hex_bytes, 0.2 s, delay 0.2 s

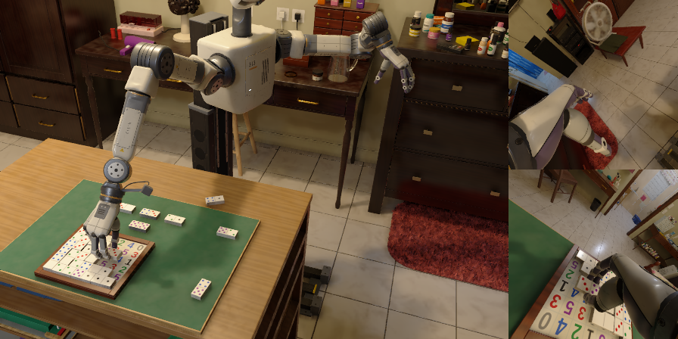R -382 930 1001, 0 100 -3, -36 -3 -93, 24, tips 15 26 124, 23 65 126, 6 66 125, -10 43 56, -22 42 51. L 507 704 1638, 0 100 0, -80 0 60, 96, tips 15 12 123, 21 -106 124, 4 -106 125, -13 -107 122, -28 -104 102. Base. Camera 1814, 1 55 84, 100 -2 0

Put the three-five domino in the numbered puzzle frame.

800800800800800800E68800800800800800800800800800800800800800800800800800800800800800000800800800800800800800800800800800800800800800800800800
